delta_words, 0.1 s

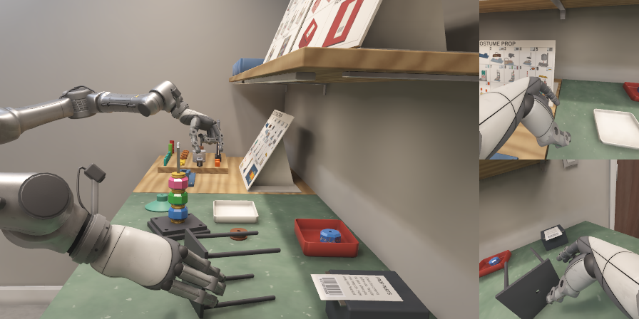R -68 280 571, 39 63 67, 86 0 -50, 75, tips 12 11 137, 24 99 138, 7 105 136, -11 106 132. L -91 198 1287, 26 84 -47, -87 0 -48, 40, tips 12 -12 134, 16 -89 135, 7 -47 80, -11 -43 71. Base. Camera 360, 1 18 98, 100 -3 0

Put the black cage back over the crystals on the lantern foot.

R up 17 away 6 tipnear 5 ccw 3 tipleft 3 open 18t498485496i501510497m500500500r500499500 L right 0 close 1t501500500i500500500m500500500r500500500 B500500500
